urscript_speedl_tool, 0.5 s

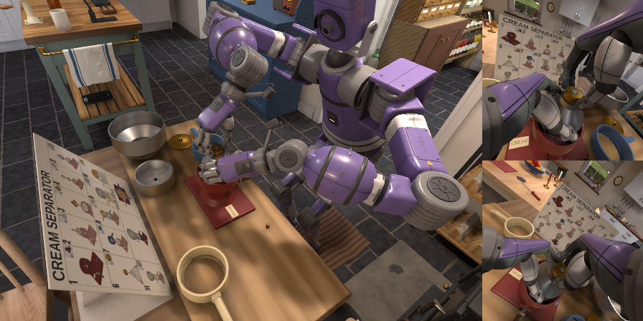R -46 453 528, 0 100 0, -80 0 -60, 33, tips 15 22 124, 24 71 125, 6 71 125, -10 40 63. L -43 506 524, -43 62 66, 84 1 54, 83, tips 15 3 125, 22 -94 126, 4 -96 126, -12 -92 121. Base. Camera 667, 3 69 73, 100 -4 0

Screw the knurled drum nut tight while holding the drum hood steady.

speedl(in_tool([-0.003, 0.001, -0.001, -0.01, -0.01, -1.01]), a=5) # right
rq_move(195) # right
set_thumb([0.000, 0.013, 0.000]) # right
set_index([0.000, -0.009, 0.000]) # right
set_middle([0.000, -0.012, -0.001]) # right
set_ring([0.000, 0.000, 0.000]) # right
speedl(in_tool([0.000, 0.000, 0.000, 0.00, 0.00, 0.00]), a=5) # left
rq_move(75) # left
set_thumb([0.000, 0.000, 0.000]) # left
set_index([0.000, 0.000, 0.000]) # left
set_middle([0.000, 0.000, 0.000]) # left
set_ring([0.000, 0.000, 0.000]) # left
set_base([0.000, 0.000, 0.000])
